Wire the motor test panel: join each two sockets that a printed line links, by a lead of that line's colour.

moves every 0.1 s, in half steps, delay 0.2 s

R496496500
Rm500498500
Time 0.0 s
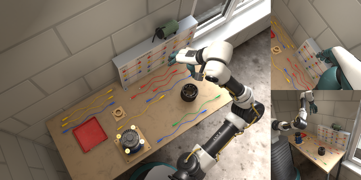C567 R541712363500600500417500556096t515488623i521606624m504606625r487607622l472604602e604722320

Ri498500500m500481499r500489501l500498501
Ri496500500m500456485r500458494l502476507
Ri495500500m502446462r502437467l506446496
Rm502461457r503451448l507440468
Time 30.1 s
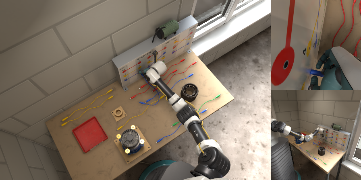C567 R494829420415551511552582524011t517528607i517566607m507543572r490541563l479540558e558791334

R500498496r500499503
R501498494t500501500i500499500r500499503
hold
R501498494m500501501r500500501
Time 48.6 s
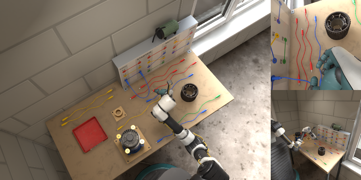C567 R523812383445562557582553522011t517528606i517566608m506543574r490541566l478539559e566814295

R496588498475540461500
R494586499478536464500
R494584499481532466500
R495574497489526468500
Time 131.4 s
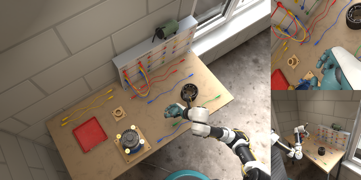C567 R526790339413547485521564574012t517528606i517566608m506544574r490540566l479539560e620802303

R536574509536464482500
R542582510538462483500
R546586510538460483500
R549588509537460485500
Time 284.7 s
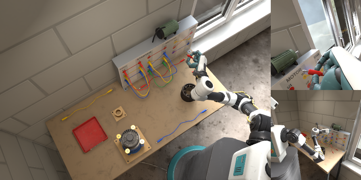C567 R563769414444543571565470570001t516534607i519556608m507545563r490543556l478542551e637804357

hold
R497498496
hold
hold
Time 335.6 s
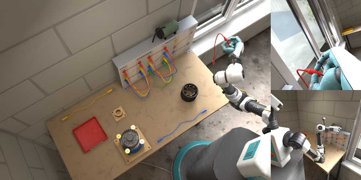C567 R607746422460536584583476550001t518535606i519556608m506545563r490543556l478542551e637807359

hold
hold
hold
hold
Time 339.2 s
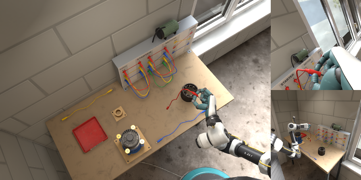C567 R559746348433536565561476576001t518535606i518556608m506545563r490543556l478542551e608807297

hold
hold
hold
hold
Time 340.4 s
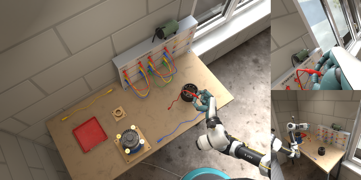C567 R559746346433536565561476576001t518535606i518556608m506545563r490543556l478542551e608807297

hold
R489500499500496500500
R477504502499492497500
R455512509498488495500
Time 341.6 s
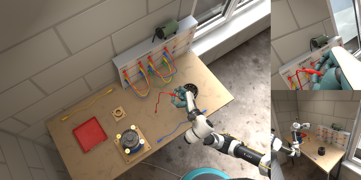C567 R532756352423546543535475590000t518535606i519556608m506545563r490543556l478542551e606806298

R436556515496480494500
R453562512495482493500i502489494
R473566509496484491500
R508568506495490488500
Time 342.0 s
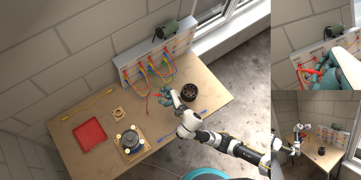C567 R517767356420552529519476595000t518535606i519556608m506545563r490543556l478542551e605805299

R538572505492494485500t501510495i502490495
R561574504491498482500t500507497i501494497
R575576502491500482500t500506497i501495497
R580576502491500482500
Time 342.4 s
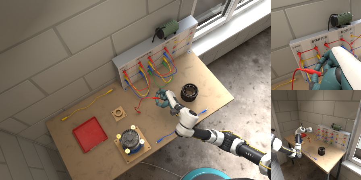C567 R516782357422560520509480598000t519535606i519556608m506545563r490543556l478542551e613807302

R580578502489500481500
R576576500489500481500
R572580498490502479500
R567580500492500480500
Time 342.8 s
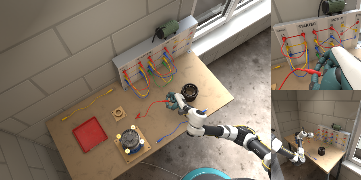C567 R532799358431570515507485599000t518535606i519556608m506545563r490543556l478542551e634805310

R563580500491500482500
R562582502491500482500
R560582501491502482500
R560582501491500482500
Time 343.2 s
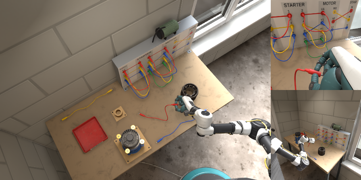C567 R547817359440580511506491599000t518535606i519556608m506545563r490543556l478542551e652798316

R558582500493500483500
R554578500492500485500
R549574500493502487500
R543564499494500490500
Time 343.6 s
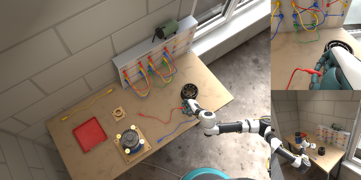C567 R560834359451587506505496600000t518535606i519556608m506545563r490543556l478542551e662793317

R534558499497500492500
R523546498
R513536497
R508522497
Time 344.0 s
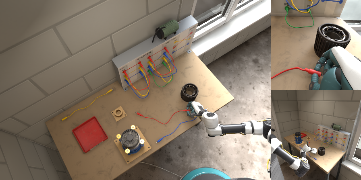C567 R569849359457590502505500600000t518535606i519556608m506545563r490543556l478542551e666795313

R504514497
hold
hold
Rt500507497i501493497
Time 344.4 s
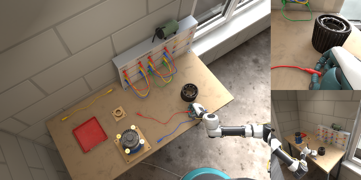C567 R571855359458591503506500600000t518535606i519556608m506545563r490543556l478542551e667798310

Rt500506497i501494497
hold
Rt500503499i501497499
Rt501500500i500499500
R500496500t500498500i500502500
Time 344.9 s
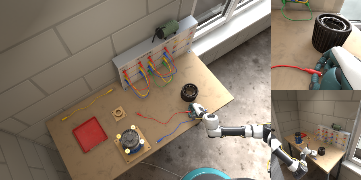C567 R571855359458591503506500600000t518535606i519556608m506545563r490543556l478542551e667798309

Rt500495502i499504500
Rt499492500i499509499m500499503r500499502l500499501
R497498496i499509500m500500506r500500504l501497503
Rt499498499i499505500m500500506r500499503l500498505
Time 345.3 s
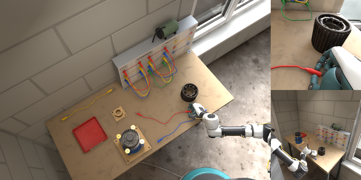C567 R572855359458591503506500600006t518531607i518559608m506545563r490543556l478542551e667798310

Rt500501500i500501500m500500506r500498506l500499503
R498496499t500502500m500499505l500500502
R498494499m500499504r500501503l501500502
Rr500500502
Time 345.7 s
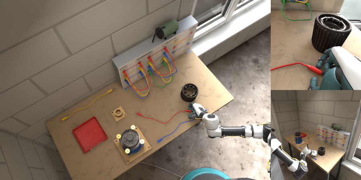C567 R572855359458591503506500600013t518527607i517566608m506544571r490541562l478539555e667798310

Rr500500502l500500502
Rl500500502
Rr500499501
Rl500500502
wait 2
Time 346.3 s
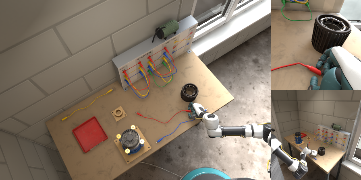C567 R572854359458591503506500600011t518529606i518566608m506543574r490540566l478539559e667798310

R496498498
hold
R496498498
hold
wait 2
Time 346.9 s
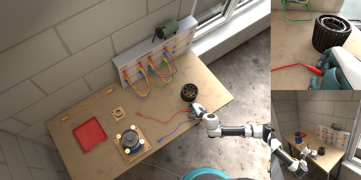C567 R571854359458591503506500600011t518529606i518566608m506543574r490540566l478539560e667798310

R499490497
R497480496
R489466490498496499500
R477456479497490501500
R457450461496482503500
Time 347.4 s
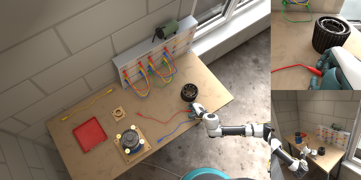C567 R571852359458591503505500600011t518529606i518566608m506543574r490540566l478539560e667797311

R441452444496476503500
R426456429494470504500
R417464420494466504500
R412472418496462507500
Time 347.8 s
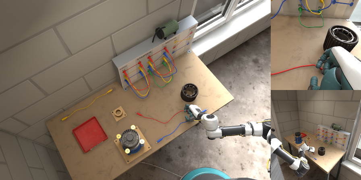C567 R562843350457590494492502600011t518529606i518566608m506543574r490540566l478539560e666795313

R410482417497460510500
R412494418499460511500
R413502418499460511500
R423512430501466512500
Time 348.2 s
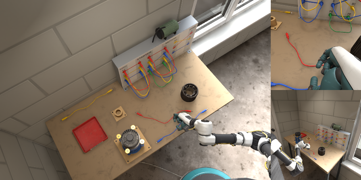C567 R544838333456587480466504594011t518529606i518566608m506543574r490540566l478539560e654808302

R437522444500474509500
R457534461499484506500
R474536476501492503500
R487530487
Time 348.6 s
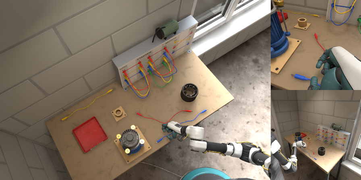C567 R529842319455584470446501584011t518529606i518566608m506543574r490540566l478539560e641818288

R493520492
hold
hold
hold
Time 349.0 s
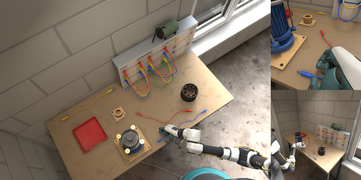C567 R527848317455584469444501583011t518529606i518566608m506543574r490540566l478539560e637820282

hold
hold
R501498498
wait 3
R496500496
R490504493
R484512487
R480518486
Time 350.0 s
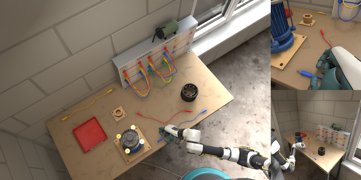C567 R527848317455584469444501583011t518529606i518566608m506543574r490540566l478539560e637820282

R482524487503500499500
R486524488
R493518492
R496510496
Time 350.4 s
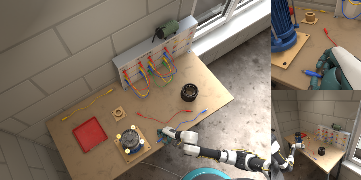C567 R523852314456584470444500583011t518529606i518566608m506543574r490540566l478539560e633821277

R499504497
R501502498
hold
Rt499500500m500501501
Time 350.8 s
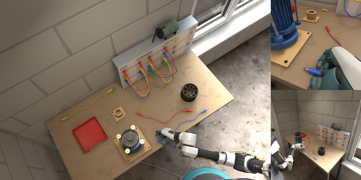C567 R522855314455584470444500583011t518529606i518566608m506543574r490540566l478539560e631821276

hold
Rt499505500i500495500
hold
Ri501495500
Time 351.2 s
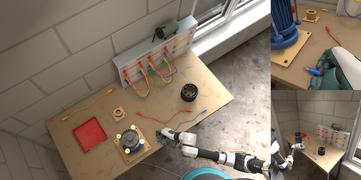C567 R522855314455584470444500583011t518529606i518566608m506544574r490540566l478539560e631821276

Rt500502500i501495500
Ri501495500
Rt499502500i500495500
Rt500499500i499500500
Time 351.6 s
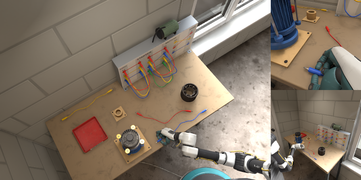C567 R522855314455584470444500583004t518533606i519560608m507544574r490540566l478539560e631821276

Rt500503498i500497498m500500499r500501499l501500499
Rt501509496i502491495m500500497r500500497l501500497
Rt501512495i502488494
R501496498m500500497r500500497l501500497
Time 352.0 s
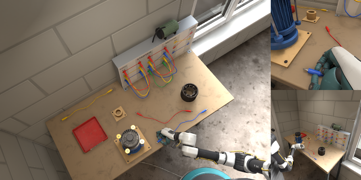C567 R522855314455584470444500583002t518533606i518557608m507544574r490540566l478539560e631821276

R501486498t501511495m500500497r500500497l501500497
R504464502500502500500t501509495i502491495m500500497r500500497
R508438506501506503500t500506497i501494497m500500497r500500497l500500498
R515416514501510503500t500504498i501495498m500500497r500501497l500500498
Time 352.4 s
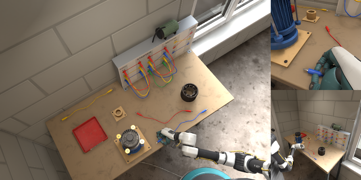C567 R522854314456585470444500583000t518535606i519556607m507544570r490540562l479539556e631821276

R523398521502514505500m500500497l500500498
R527384527502518505500m500500497r500501498l500501498
R530382529502520505500t501506497i501494496m500500497
R532382530504524506500t501507497i501493496r499501499l500501499
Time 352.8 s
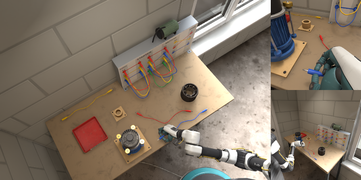C567 R525839317452584474450498587001t517534606i519556608m507544566r491540558l479539553e634820280

R534384526504528509500t501508496i501492495m500501498l500501499
R536380522506534510500t501510495i501491495r499501499
R538380519507540513500t502511494i502490494r500501499l500501499
R540380518511546514500r500502499
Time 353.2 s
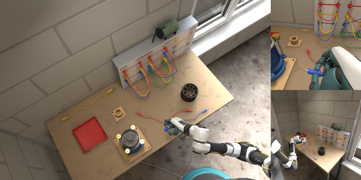C567 R531815324444582485465494594000t518535606i519556608m507545563r490541557l478541552e636817290

R543382517512550515500
R540388514511550514500
R537398512509546513500
R529418510508538511500
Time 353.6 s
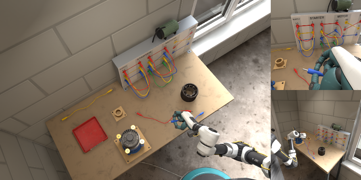C567 R540791329435576508497486599001t518535606i520556608m507545562r490543556l478542551e626817288

R519442507508526506500
R510468503505516503500
R504484500t501508497i500493496
Rt500504498i499495497
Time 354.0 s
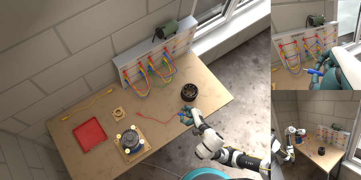C567 R546774332434569530524481595001t518535606i520556608m507545562r490543556l478542551e610815282

hold
Rt501505498
hold
hold
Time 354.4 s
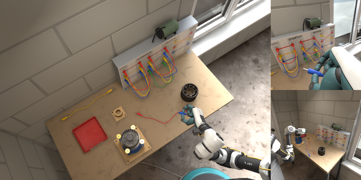C567 R546773333435569533527481594001t518534606i519556608m507545562r490543556l478542551e608814281

R500496496
R498496495
hold
hold
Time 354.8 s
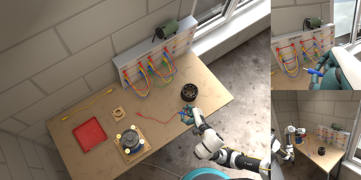C567 R546773333435569533527481594001t518534606i519556608m507545562r490543556l478542551e608814281

hold
hold
B500495497
B499486493
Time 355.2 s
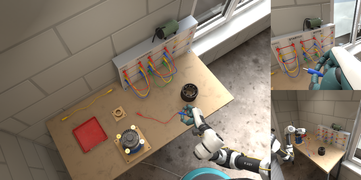C567 R546773333435569533527481594001t518534606i519556608m507545562r490543556l478542551e608814281

B499475489
B498466485
B498459481
B498455479
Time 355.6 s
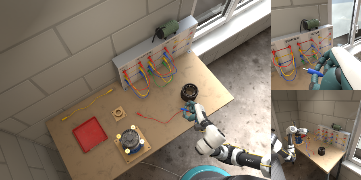C567 R551772340436569535529480594001t518534606i519556608m507545562r490543556l478542551e611814287

B498455479
B497456480
B497462482
B498469485
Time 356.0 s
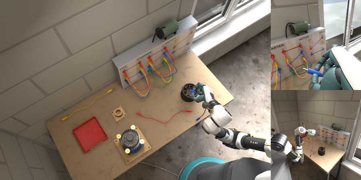C567 R565773365438569538535481592001t518534606i519556608m507545562r490543556l478542551e620814306

B499478489
B500488494
B500494497
B501490496
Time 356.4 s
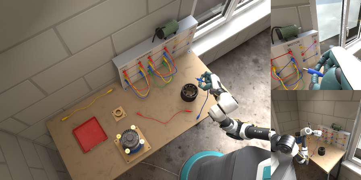C567 R575773379440569540538481590001t518534606i519556608m507545562r490543556l478542551e627814318

B502479491
B503467485
B503459482
B503454480
